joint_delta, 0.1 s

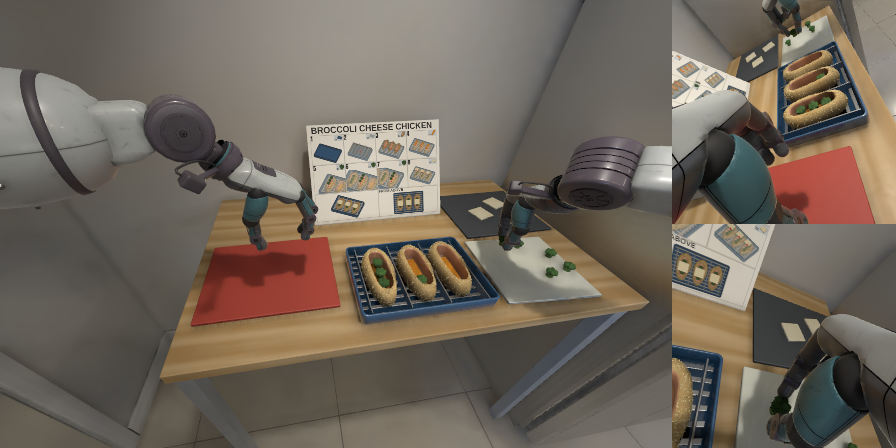R joints 3 100 20 123 57 -65 73, 633 -479 968, 0 -1 -100, 91 -41 0, 11, tips 22 35 154, 24 78 155, 9 55 81. L joints 133 47 -101 115 103 -50 -8, 639 35 1029, -1 1 -100, -29 96 1, 67, tips 22 -14 153, 30 -101 155, 6 -102 155. Torso joints 404. Base. Camera 232 -12 1368, 78 -11 -61, -14 -99 0

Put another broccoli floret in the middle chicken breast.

R462556516529504549527489t501507499i501493498m500500500 L500500500500500501500501t500500500i500500500m500499500 B500500500
